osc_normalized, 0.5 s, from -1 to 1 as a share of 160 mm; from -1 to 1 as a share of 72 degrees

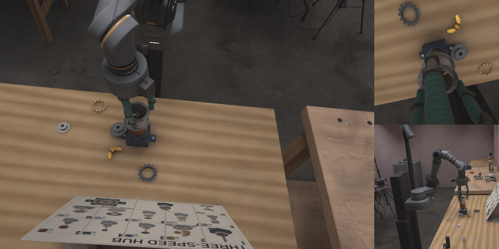R 450 83 155, -5 9 -99, 45 -89 -11, 71. Base. Camera 868 162 795, -52 9 -85, -3 99 12

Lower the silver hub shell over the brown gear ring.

[-0.003, -0.001, 0.006, 0.026, 0.016, 0.000, -0.08, 0.000, 0.000, 0.000]
